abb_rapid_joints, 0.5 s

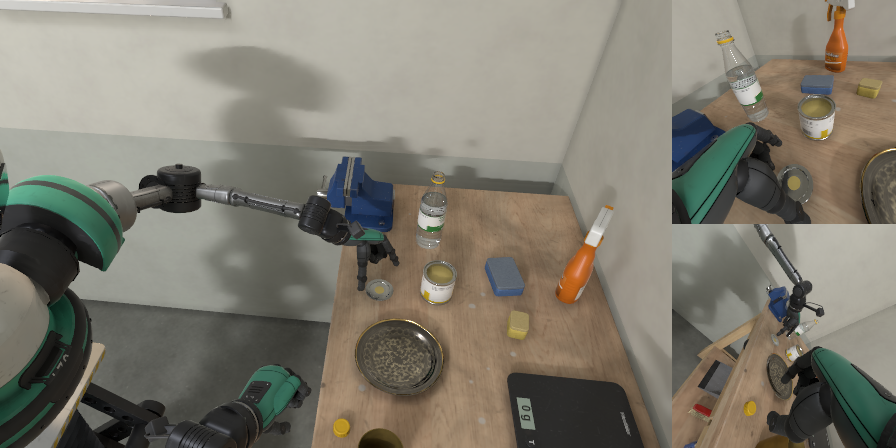R joints 96 49 -93 120 81 -33 -13, 449 23 155, 36 21 -91, 8 96 25, 26, tips 15 18 124, 15 75 126, 7 44 74, -10 40 66, -21 39 59. L joints 30 64 -25 100 38 -63 82, 576 410 58, 31 -28 -91, -66 -75 0, 67, tips 15 10 124, 15 -101 125, 6 -44 75, -10 -40 67, -21 -39 61. Torso joints 280. Camera 568 -348 888, -9 74 -67, 99 12 0
T_ROB_R: MoveAbsJ [96.3,48.7,-93.1,119.9,80.8,-33.2,-13.2], vmax, fine, tool0;
T_ROB_R: g_MoveTo 26.1;
T_ROB_R: Set_thumb [14.9,18.1,123.9];
T_ROB_R: Set_index [14.9,74.9,125.8];
T_ROB_R: Set_middle [6.6,43.5,74.1];
T_ROB_R: Set_ring [-9.9,40.1,66.1];
T_ROB_R: Set_little [-21.3,38.7,59.5];
T_ROB_L: MoveAbsJ [29.9,63.7,-24.5,99.5,38.1,-63.4,81.6], vmax, fine, tool0;
T_ROB_L: g_MoveTo 67.3;
T_ROB_L: Set_thumb [14.8,10.0,123.6];
T_ROB_L: Set_index [15.0,-101.0,125.1];
T_ROB_L: Set_middle [6.4,-43.7,74.6];
T_ROB_L: Set_ring [-10.0,-40.4,67.1];
T_ROB_L: Set_little [-21.2,-39.1,60.6];
Set_torso [280.2];

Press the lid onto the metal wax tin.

T_ROB_R: g_MoveTo 26.3;
T_ROB_R: Set_thumb [15.0,18.1,123.9];
T_ROB_R: Set_index [14.9,74.7,125.8];
T_ROB_R: Set_middle [6.6,43.5,74.2];
T_ROB_R: Set_ring [-9.9,40.0,65.6];
T_ROB_R: Set_little [-21.0,38.6,58.9];
T_ROB_L: MoveAbsJ [28.6,62.2,-25.4,98.3,35.9,-61.4,82.4], vmax, fine, tool0;
T_ROB_L: g_MoveTo 45.7;
T_ROB_L: Set_thumb [14.9,-6.3,124.3];
T_ROB_L: Set_index [15.0,-87.4,125.2];
T_ROB_L: Set_middle [6.6,-43.2,75.1];
T_ROB_L: Set_ring [-10.1,-40.6,66.3];
T_ROB_L: Set_little [-20.7,-39.1,60.0];
